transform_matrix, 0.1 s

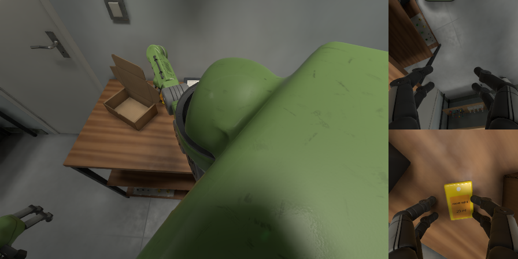R 525 -595 824, 2 1 -100, 31 95 2, 65, tips 18 -40 147, 18 41 146, -18 47 147, -18 -40 147. L 501 149 932, 26 0 -97, 2 100 0, 78, tips 18 47 146, 18 -47 146, -18 -47 146, -18 47 146. Base. Head -63 56. Camera 62 -63 1482, 25 -50 -83, -89 -45 0
right matrix: -0.952 0.306 0.022 0.525 0.307 0.952 0.009 -0.595 -0.018 0.016 -1.000 0.824; gripper: 0.065; thumb: 0.018 -0.040 0.147; index: 0.018 0.041 0.146; middle: -0.018 0.047 0.147; ring: -0.018 -0.040 0.147
left matrix: -0.966 0.022 0.257 0.501 0.022 1.000 -0.001 0.149 -0.257 0.005 -0.966 0.932; gripper: 0.078; thumb: 0.018 0.047 0.146; index: 0.018 -0.047 0.146; middle: -0.018 -0.047 0.146; ring: -0.018 0.047 0.146
base: 0.000 0.000 0.000
head: -1.106 0.980

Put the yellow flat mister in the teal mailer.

right matrix: -0.952 0.305 0.003 0.523 0.305 0.952 0.001 -0.594 -0.002 0.002 -1.000 0.814; gripper: 0.064; index: 0.018 0.039 0.147; middle: -0.018 0.050 0.148; ring: -0.018 -0.039 0.147
left matrix: -0.967 0.022 0.256 0.502 0.022 1.000 -0.001 0.149 -0.256 0.004 -0.967 0.931; gripper: 0.079; thumb: 0.018 0.048 0.146; index: 0.018 -0.047 0.147; ring: -0.018 0.048 0.146
